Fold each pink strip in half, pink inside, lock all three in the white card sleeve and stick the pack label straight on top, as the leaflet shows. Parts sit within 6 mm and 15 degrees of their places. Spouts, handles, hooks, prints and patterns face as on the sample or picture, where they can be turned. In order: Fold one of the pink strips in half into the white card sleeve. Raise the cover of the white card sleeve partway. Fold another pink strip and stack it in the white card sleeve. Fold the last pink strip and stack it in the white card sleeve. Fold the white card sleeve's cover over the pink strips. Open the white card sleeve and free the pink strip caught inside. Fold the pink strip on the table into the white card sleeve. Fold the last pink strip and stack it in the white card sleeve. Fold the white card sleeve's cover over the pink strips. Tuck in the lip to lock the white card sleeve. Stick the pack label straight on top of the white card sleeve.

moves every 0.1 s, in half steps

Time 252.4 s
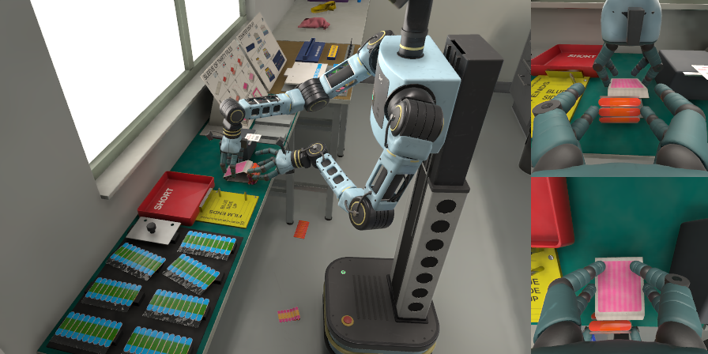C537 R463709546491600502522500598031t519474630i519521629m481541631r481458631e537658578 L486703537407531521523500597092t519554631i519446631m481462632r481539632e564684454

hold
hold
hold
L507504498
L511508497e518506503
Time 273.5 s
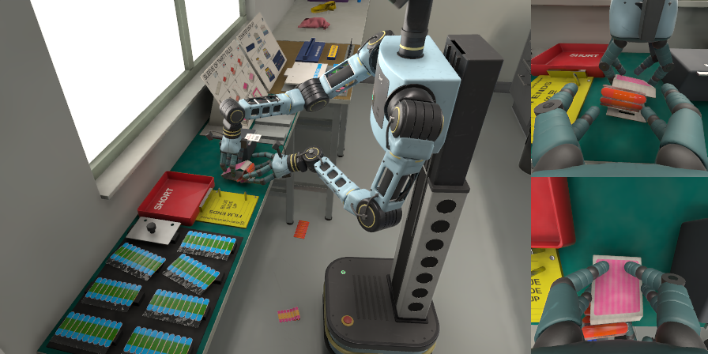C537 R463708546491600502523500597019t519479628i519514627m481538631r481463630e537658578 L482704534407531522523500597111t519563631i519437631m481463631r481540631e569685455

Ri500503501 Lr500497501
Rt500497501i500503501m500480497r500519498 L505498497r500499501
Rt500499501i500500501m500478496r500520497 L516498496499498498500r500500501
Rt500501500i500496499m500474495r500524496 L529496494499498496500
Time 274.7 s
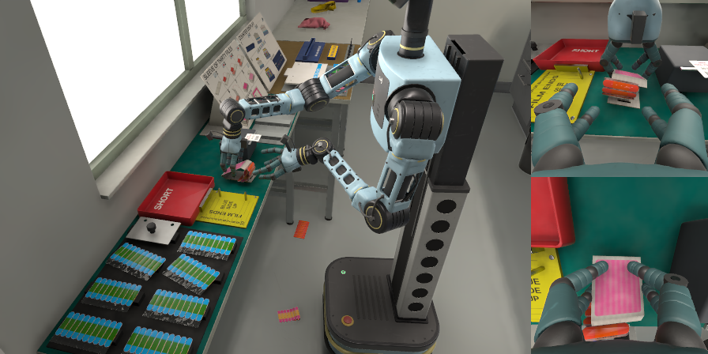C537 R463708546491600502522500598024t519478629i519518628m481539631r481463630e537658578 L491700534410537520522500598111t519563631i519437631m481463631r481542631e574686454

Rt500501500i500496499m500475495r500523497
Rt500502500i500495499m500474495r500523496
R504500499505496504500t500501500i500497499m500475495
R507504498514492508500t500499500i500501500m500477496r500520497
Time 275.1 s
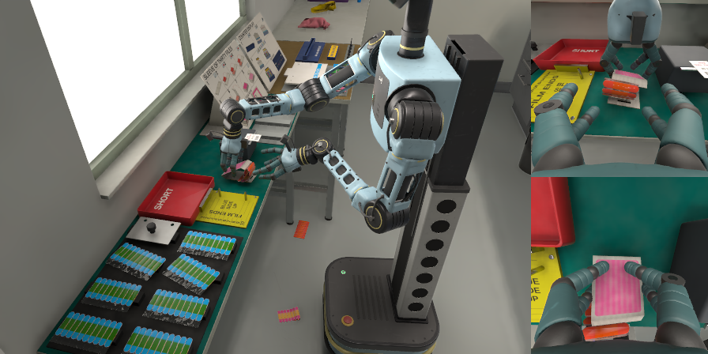C537 R463708546491600503522499598018t519479629i519514627m481539631r481464630e537658578 L491700534410537520522500598111t519563631i519437631m481463631r481542631e574686454

R509506497521488515500t500498501i500503501m500479497r500518498
R510506495526486518500t500496501i500505502m500480497r500516499
R510506495526486518500m500481497
R509506497524488516500t500498500i500502501m500480497r500517498
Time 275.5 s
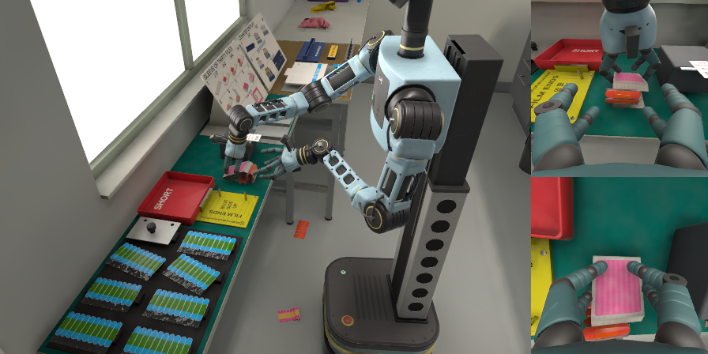C537 R464709545481597515515488598024t519477629i519517628m481539631r481463631e539660578 L491700534409537520522500598111t519563631i519437631m481463631r481542631e574686454

R509504499517490512500t500501499i500499499m500478496r500519497
Rt500504499i500494498m500474495r500523496
Rm500473495r500524496
R502500499i500495498m500473494
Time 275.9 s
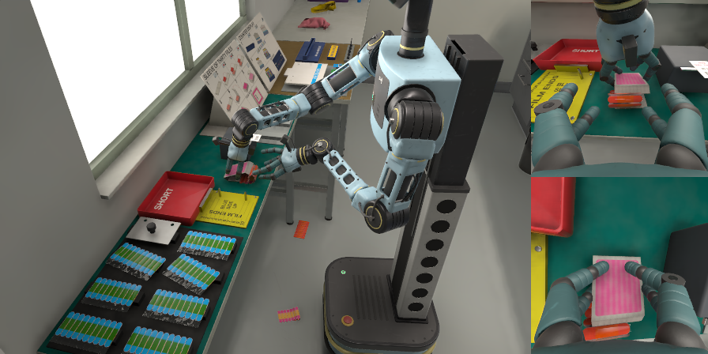C537 R465710545475595521511481598018t519480628i519514627m481539631r481464630e540661579 L491700534409537520522500598111t519563631i519437631m481463631r481542631e574686454

Rt499500500i500499500m500475495r500521497
Rt500486503i500522504m500498500r500498501
Rt500492503i500515505m500486500r500509501
Rt500493502i500513503m500484499r500511500
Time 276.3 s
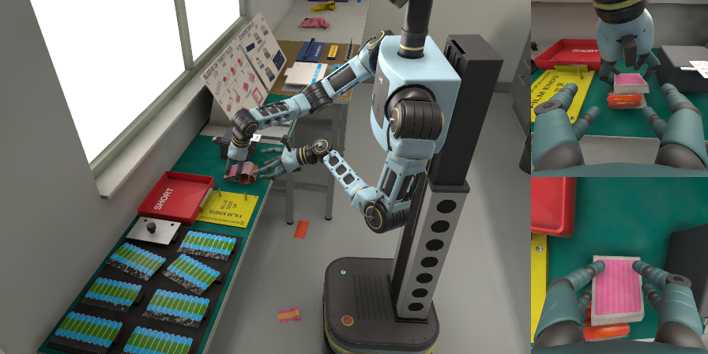C537 R465710545475595521511481598037t519474630i519526631m481539632r481462631e540661579 L491700534409537520522500598111t519563631i519437631m481463631r481542631e574686454

Rt500496502m500481499r500515500
Rm500480498r500517499
Rt500496501m500478497r500519499
Rm500476496r500521498
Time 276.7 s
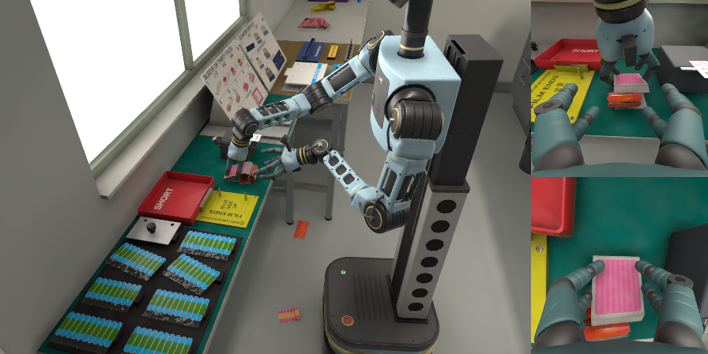C537 R465710545475595521512481598039t519473631i519528631m481539632r481462632e540661579 L491700534409537520522500598111t519563631i519437631m481463631r481542631e574686454

Rt499496500m500474495r500522497
Rm500472494r500524496
Rm500470494r500526496 Lm500507501r500490500
Rt500496501m500468493r500527495 Lm500506501r500491500
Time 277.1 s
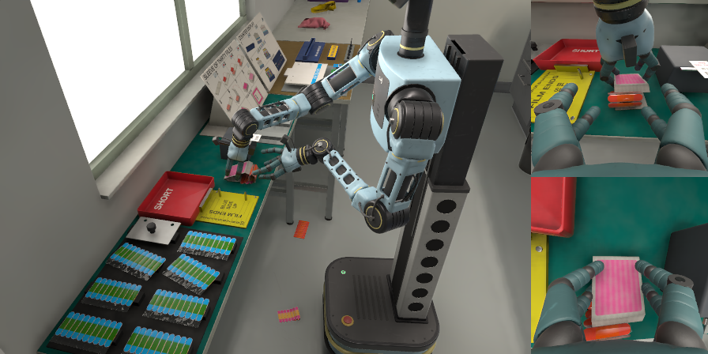C537 R465710545475595521512481598040t518472631i519528631m481539632r481463632e540661579 L491700534409537520522500598111t519563631i519437631m481465631r481538631e574686454

Rm500467492r500528495 Lm500506501r500491500
Rm500465491r500530494 Lm500507500r500493500
Rm500463489r500531493 Lm500507500r500493500
Rm500462488r500533492 Lm500507500r500493500
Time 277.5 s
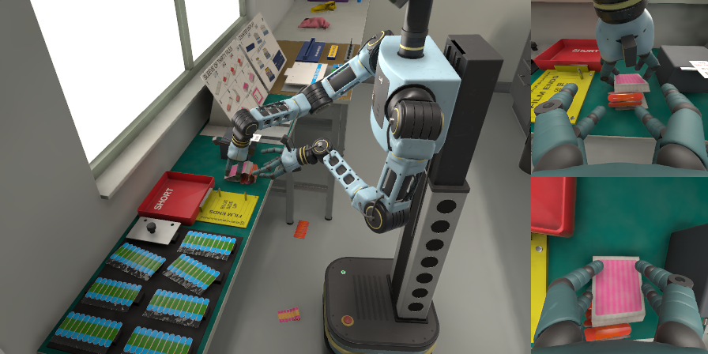C537 R465710545475595521511481598041t519471631i519528631m481539632r481464632e540661579 L491700534409537520522500598111t519563631i519437631m481473632r481530631e574686454

Rm500460487r500534491 Lm500507500r500493500
Rm500458486r500535491 Lm500507500r500494500
Rm500457485r500536490 Lm500506500r500494500
Rm500456484r500537489 Lr500494500
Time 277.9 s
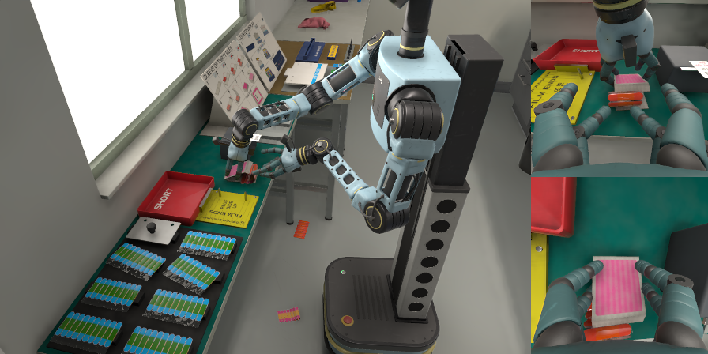C537 R465710545475594521511481598041t519471631i519528631m481539632r481464632e540661579 L491700534409537520522500598111t519563631i519437631m481480632r481523631e574686454

Rt499498500m500455484r500538489 Lr500495500
Rm500454483r500539488
Rm500453483r500540488
Rm500452482r500541487
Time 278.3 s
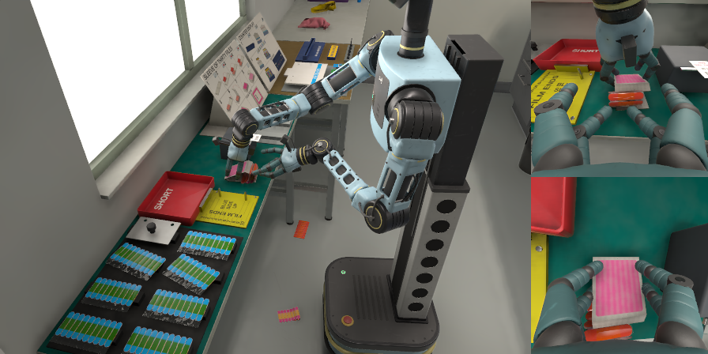C537 R465710545475594521511481597041t518471631i519528631m481539632r481465631e540661579 L491700534409537520522500598111t519563631i519437631m481482632r481519631e574686454

Rr500542486 L500498500e492500500
Rt500499500r500543486 L494494506501498504500e488498507
L484492512502496507500
Rr500543485 L476490518503494509500
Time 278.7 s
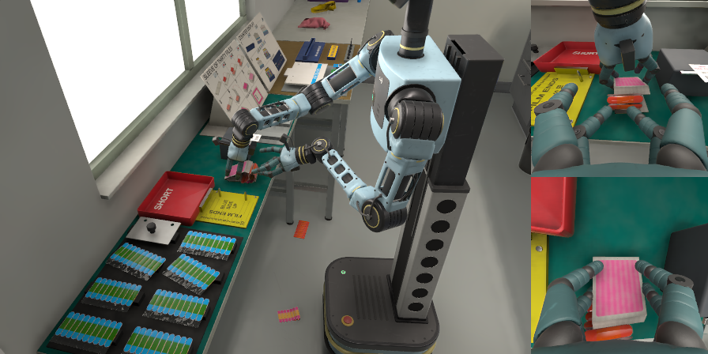C537 R465710545475594522511481597041t519471631i519528631m481539632r481466631e540661579 L489700535408535519521500598111t519563631i519437631m481482632r481518631e573686455

Rm500451482r500543485 L473492519503494511500
L474500515503496509500
Rr500526489 L481510509505498506500
Rt499500500r500520493 L484516504505500504500
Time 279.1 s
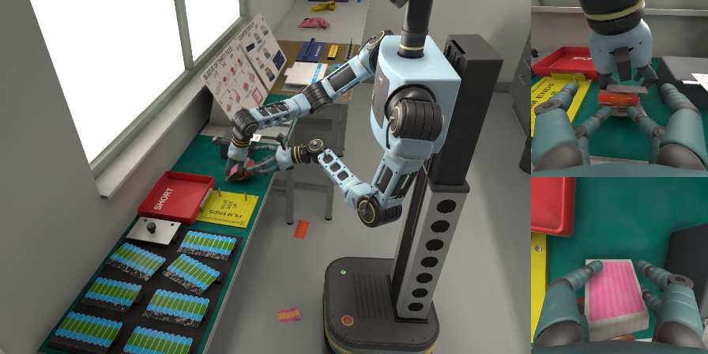C537 R465710545475595521511481597041t519471631i519528631m481529631r481488625e540661579 L485700538406531518518499598111t519563631i519437631m481482632r481518631e571686459

Rm500461483r500516496 L491516501
Rt499501500r500513498
Rr500511500 L500504500502500501500
Rr500509500
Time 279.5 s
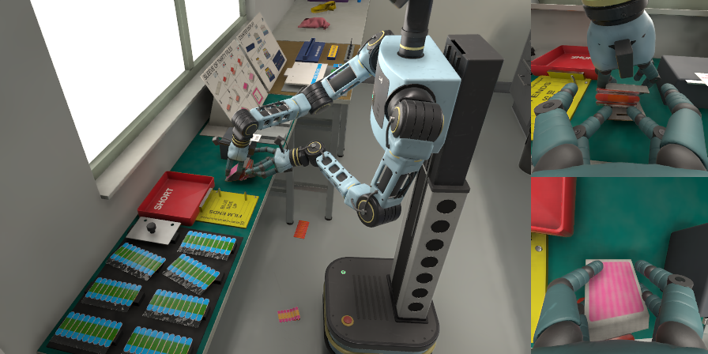C537 R465710545475595521511481597041t519471631i519528631m481529631r481485628e540661579 L484702538406529518518498598111t519563631i519437631m481482632r481518631e570685460

Rr500508501
Rr500507501
Rr500506501
Rt499501500r500506501
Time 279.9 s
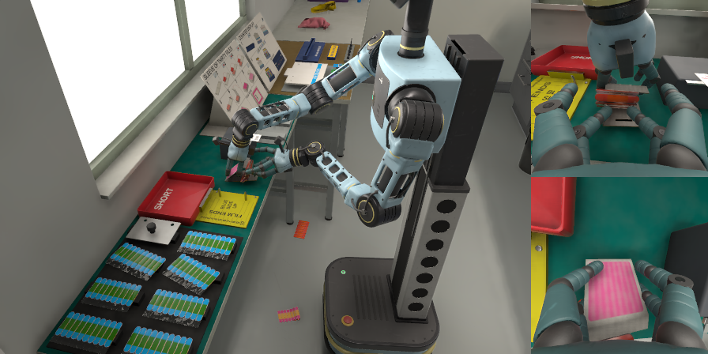C537 R465710545475595521511481597041t518471631i519528631m481528631r481479630e540661579 L484702538406529518518497598111t519563631i519437631m481482632r481518631e570685460

Rr500506501
Rr500506500
Rt500502500r500507500
Rr500507500
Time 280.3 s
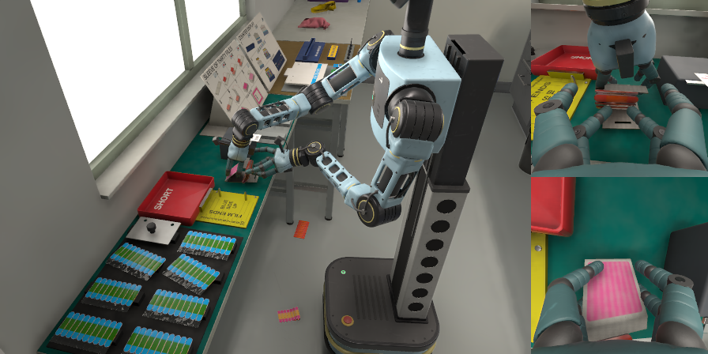C537 R465710545476595522511481597040t518472631i519528631m481526631r481473631e540661579 L484702538406529518518498598111t519563631i519437631m481482632r481518631e570685460

Rm500465484
hold
R501498498
Rm500467485
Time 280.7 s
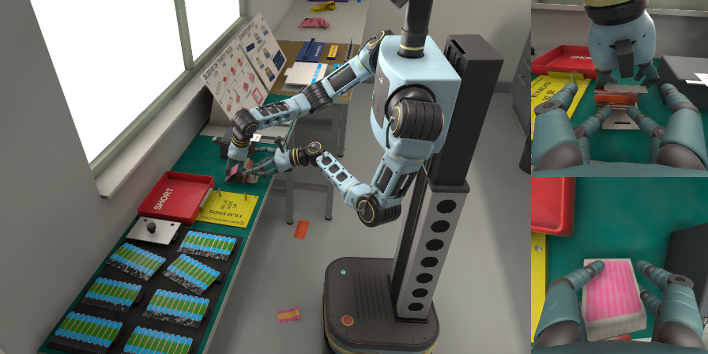C537 R465710545476595522511481597039t519473631i519528631m481525631r481471632e540661579 L484702538406529518518498598111t519563631i519437631m481482632r481518631e570685460

Rr500510499
Rt500500501
Rm500468486
Rm500469486r500511499
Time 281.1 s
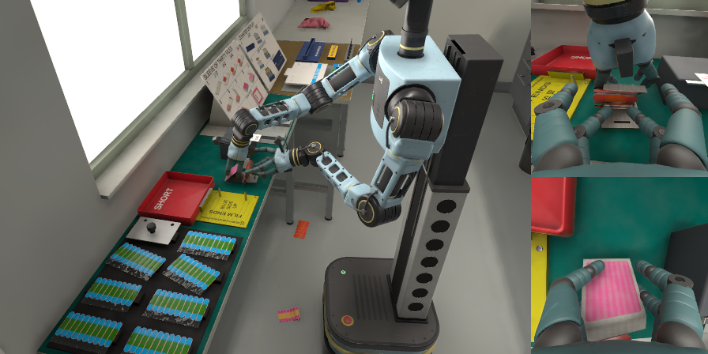C537 R465710545475595521511481597039t519473631i519528631m481524631r481471631e540661579 L484702538406529518518497598111t519563631i519437631m481482632r481518631e570685460

Rt499499500m500470487
Rt499498500r500512499
Rm500471488
Rm500472488
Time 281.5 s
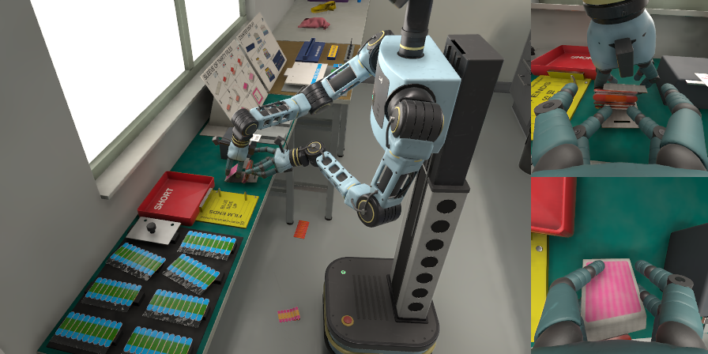C537 R465710545475595521511481597039t519473631i519528631m481524631r481471631e540661579 L484702538406529518518497598111t519563631i519437631m481482632r481518631e570685460

Rt499498500
Rm500473489r500512499
Rt499497500
Rm500474489
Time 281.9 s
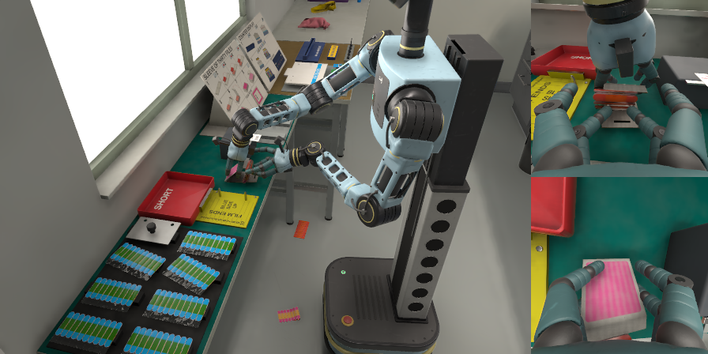C537 R465710545475595521511481597039t518473631i519528631m481524631r481472631e540661579 L484702538406529518518497598111t519563631i519437631m481482632r481518631e570685460

Rm500474490
Rm500475490
hold
Rm500476491
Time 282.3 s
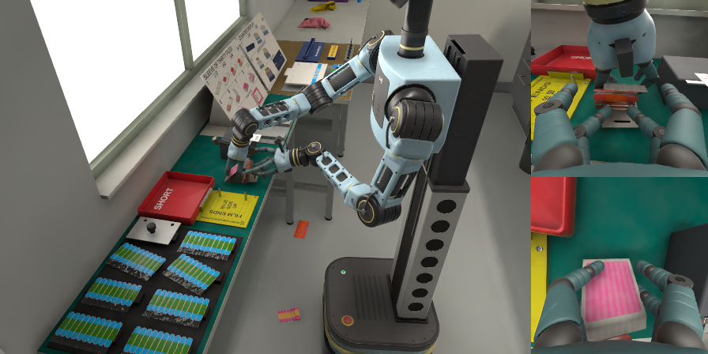C537 R465710545475595521511481597040t518473631i519528631m481525631r481472631e540661579 L484702538406529518518497598111t519563631i519437631m481482632r481518631e570685460

Rt500497500m500477491
Rm500477492
Rm500478492r500512500
hold
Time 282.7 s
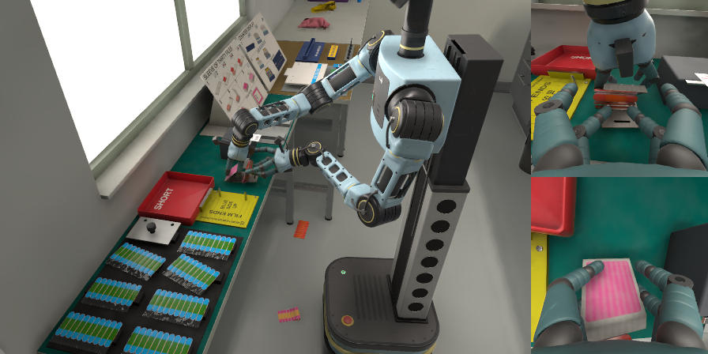C537 R465710545475595521511481597040t519472631i519528631m481525631r481472631e540661579 L484702538406529518518497598111t519563631i519437631m481482632r481518631e570685460

Rt499497500m500479492
hold
Rm500479493
Rm500480493
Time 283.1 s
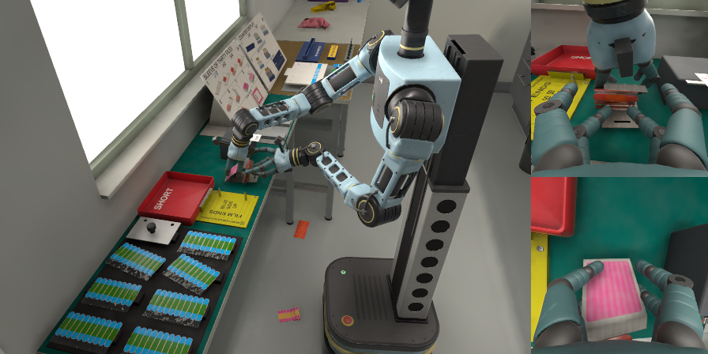C537 R465710545475595521511481598040t518472630i519528631m481526631r481472631e540661579 L484702538406529518518497598111t519563631i519437631m481482632r481518631e570685460

Rt500497501
hold
Rm500481494
Rr500511499
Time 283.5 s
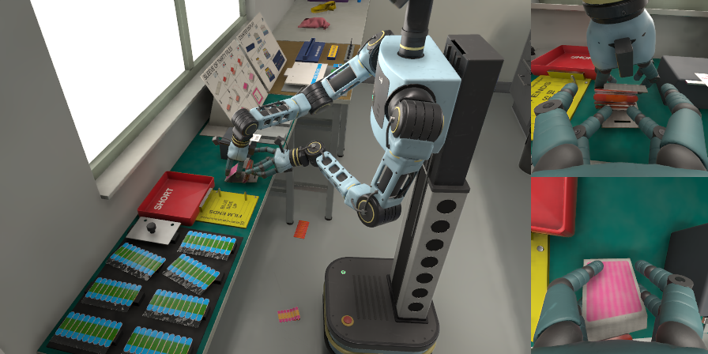C537 R465710545475595521511481598041t519471631i519528631m481526631r481473631e540661579 L484702538406529518518497598111t519563631i519437631m481482632r481518631e570685460

hold
Rm500481494
hold
Rm500482495
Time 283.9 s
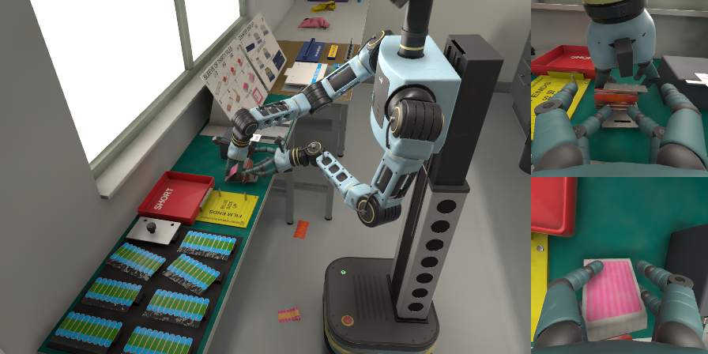C537 R465710545475595521511481598041t519471631i519528631m481526631r481473631e540661579 L484702538406529518518497598111t519563631i519437631m481482632r481518631e570685460

Rt499498501r500510499
hold
Rm500483495
Rr500509499
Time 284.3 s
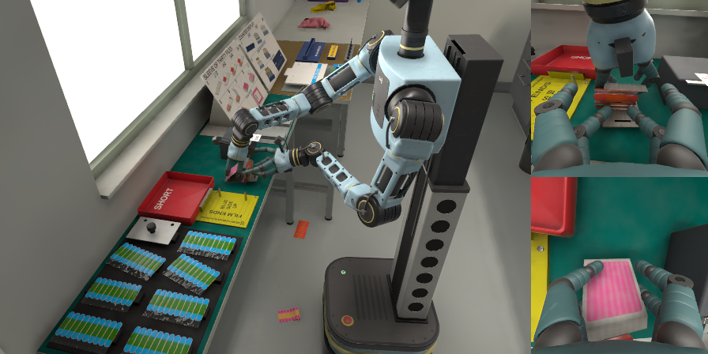C537 R465710545475595521511481598041t518471631i519528631m481527631r481473631e540661579 L484702538406529518518497598111t519563631i519437631m481482632r481518631e570685460

hold
Rt500499500r500508499
Rm500484495
hold
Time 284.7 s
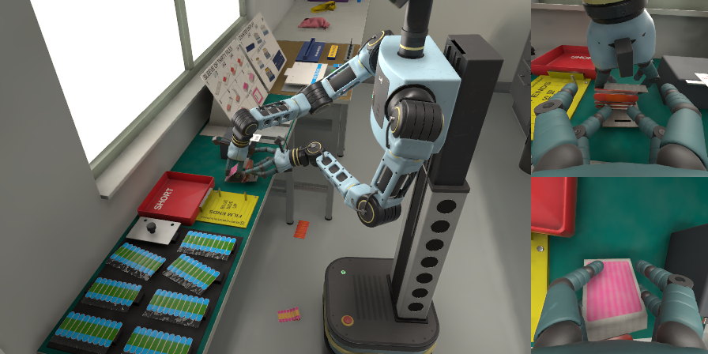C537 R465710545475595521511481598040t519472631i519528631m481527631r481474631e540661579 L484702538406529518518497598111t519563631i519437631m481482632r481518631e570685460

Rr500507499
hold
Rm500484496r500506500
Rr500505500
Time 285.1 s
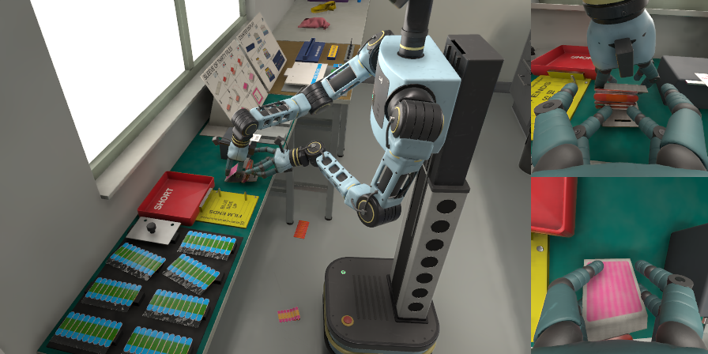C537 R465710545475595521511481598040t519472631i519528631m481527631r481474631e540661579 L484702538406529518518497598111t519563631i519437631m481482632r481518631e570685460

Rm500485496
Rr500505500
Rr500504500
hold
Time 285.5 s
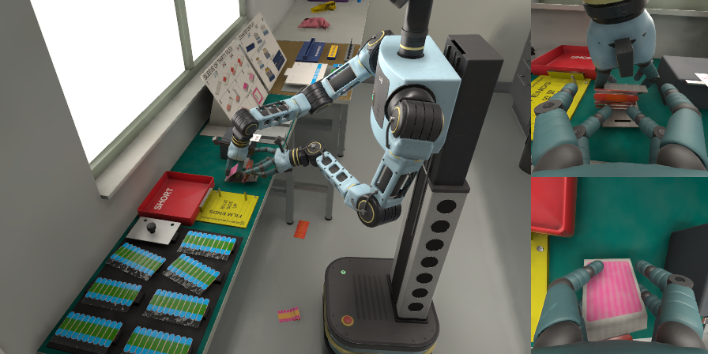C537 R465710545475595521511481598040t519472631i519528631m481527631r481473631e540661579 L484702538406529518518497598111t519563631i519437631m481482632r481518631e570685460

Rm500486496
hold
Rr500504500
hold
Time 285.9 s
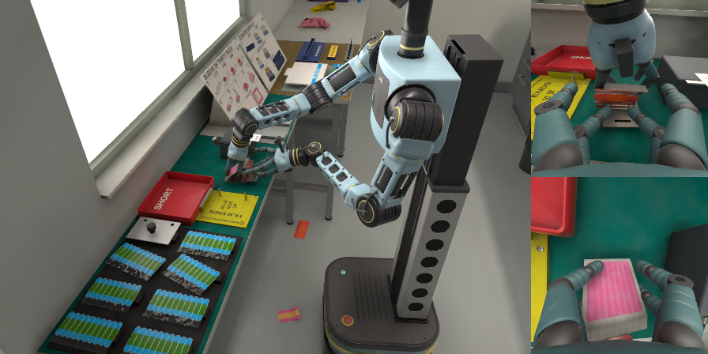C537 R465710545475595521511481598040t519472631i519528631m481527631r481473631e540661579 L484702538406529518518497598111t519563631i519437631m481482632r481518631e570685460

Rm500487496
Rr500504500
Rr500503501
Rt500499500m500487497
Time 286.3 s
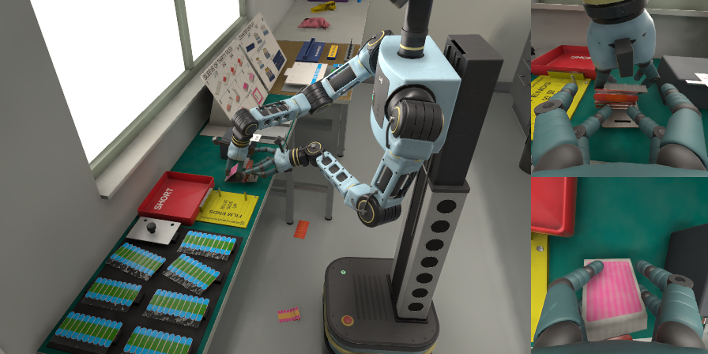C537 R465710545475595521511481598040t519472631i519528631m481527631r481472631e540661579 L484702538406529518518497598111t519563631i519437631m481482632r481518631e570685460

Rm500488497
hold
hold
Rt499499500
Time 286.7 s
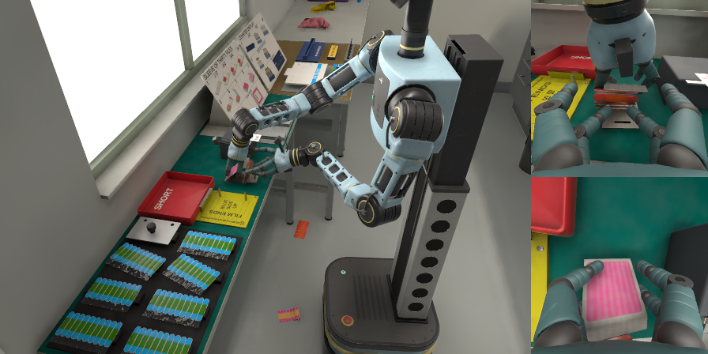C537 R465710545475595521511481598040t519472631i519528631m481527631r481471632e540661579 L484702538406529518518497598111t519563631i519437631m481482632r481518631e570685460

Rm500489497
Rr500506499
hold
hold
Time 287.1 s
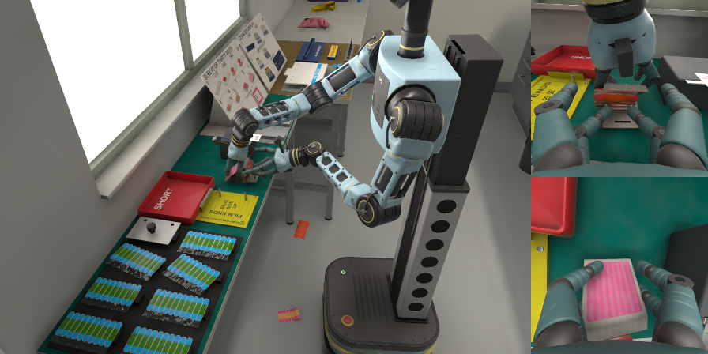C537 R465710545475595521511481598040t518472631i519528631m481527631r481472631e540661579 L484702538406529518518497598111t519563631i519437631m481482632r481518631e570685460

Rt500500501m500489498
hold
Rm500490498
Rr500505500
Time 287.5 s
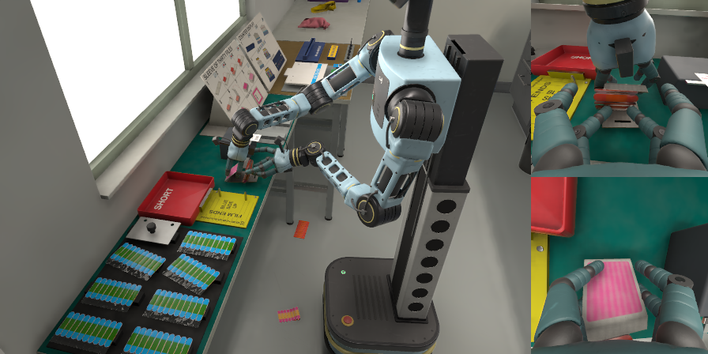C537 R465710545475595521511481598040t519472632i519528631m481527631r481472631e540661579 L484702538406529518518497598111t519563631i519437631m481482632r481518631e570685460

hold
Rt500499500
Rm500490498
hold
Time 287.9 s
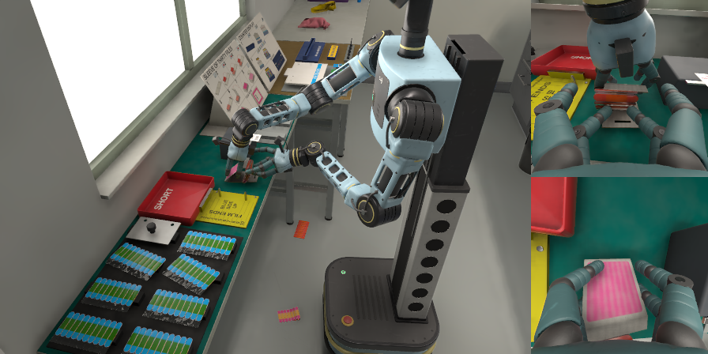C537 R465710545475595521511481598040t519472631i519528631m481527631r481472631e540661579 L484702538406529518518497598111t519563631i519437631m481482632r481518631e570685460

Rt499499499 L502498499t500488500i500512500m500467500r500533500
L505498497497502497500
L508496494495504494500m500471499r500529499
Rm500491498 L509496492494504492500
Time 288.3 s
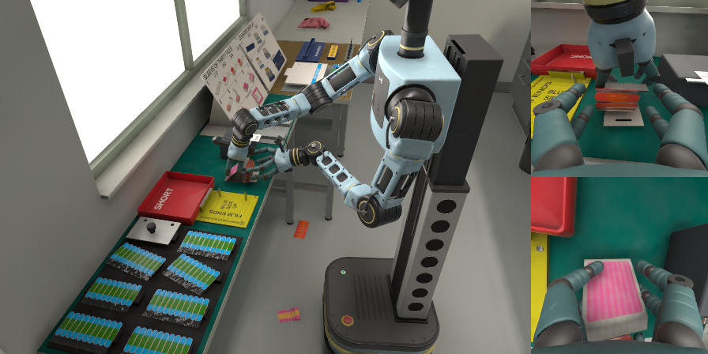C537 R465710545475595521511481598040t518472630i519528631m481527631r481472631e540661579 L484701537407531519519499598088t519552632i519448631m481452632r481548632e570686459

L508494494496504493500
hold
L502498499
R502500501t500499501
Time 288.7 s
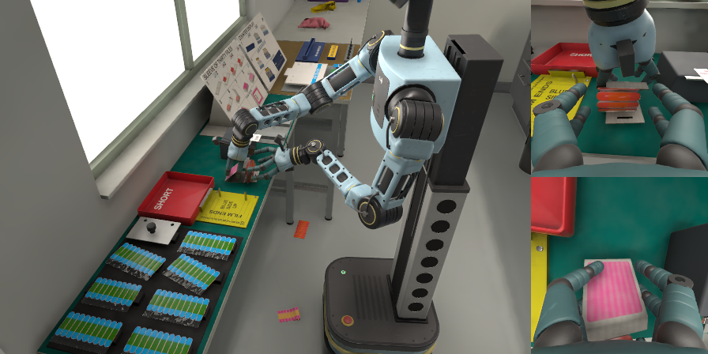C537 R465710545475595521511481598040t518472630i519528631m481528631r481472631e540661579 L485701537408534520521500598086t519551631i519449631m481449631r481551631e571686458

hold
hold
hold
hold
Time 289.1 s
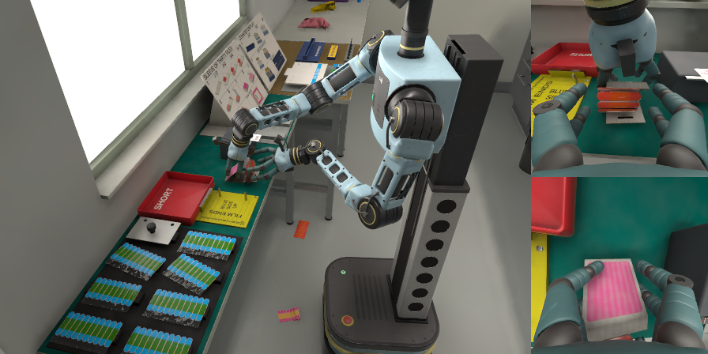C537 R465710545475595521511481598040t518472631i519528631m481528631r481472631e540661579 L485701537408534520521500598086t519551631i519449631m481449631r481551631e571686458

Rm500491498
hold
hold
Rt500498500 L494498500
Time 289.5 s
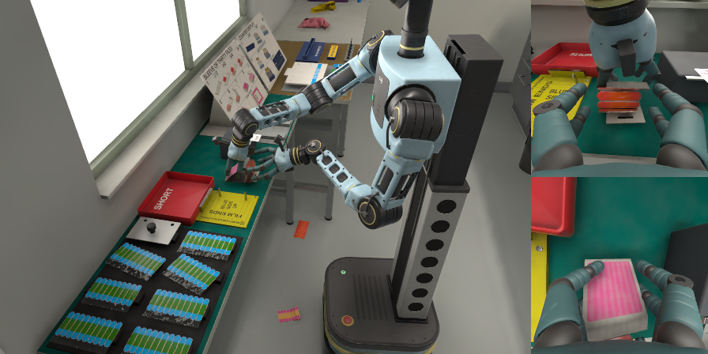C537 R465710545475595521511481598040t518472631i519528631m481528631r481472631e540661579 L485701537408534520521500598086t519551631i519449631m481449631r481551631e571686458

L487496500
L483494501
Rt500498501m500492499 L483494501
L487496500
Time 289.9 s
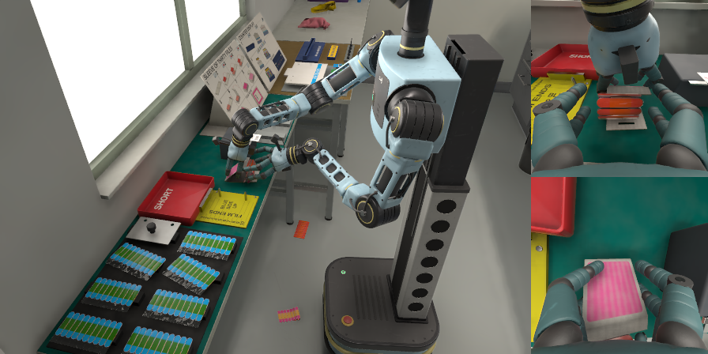C537 R465710545475595521511481597040t519472631i519528631m481528631r481472631e540661579 L482700537408534520521500598086t519551631i519449631m481449631r481551631e569685459

hold
Rr500504499
Rm500491498
hold
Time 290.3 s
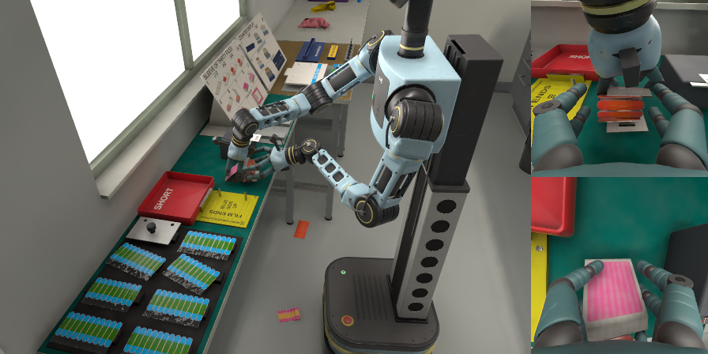C537 R465710545475595521511481598040t519472632i519528631m481528631r481473631e540661579 L481700537408534520521500598086t519551631i519449631m481449631r481551631e569685459

Rt500498500r500503500 L502498499
Rr500502500
hold
hold
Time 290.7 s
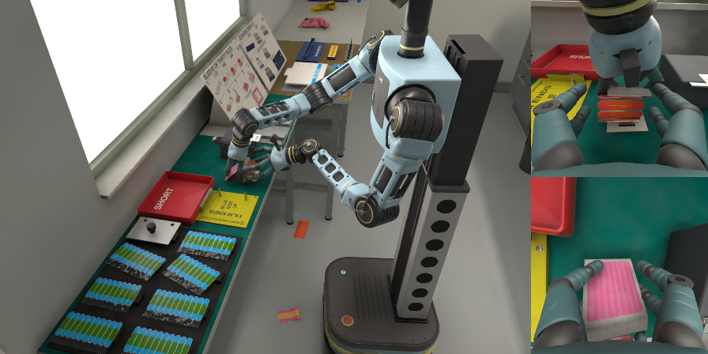C537 R465710545475595521511481597041t519471631i519528631m481528631r481473631e540661579 L481700537408534520521500598086t519551631i519449631m481449631r481551631e569685459

hold
Rr500502500
hold
Rt499499499
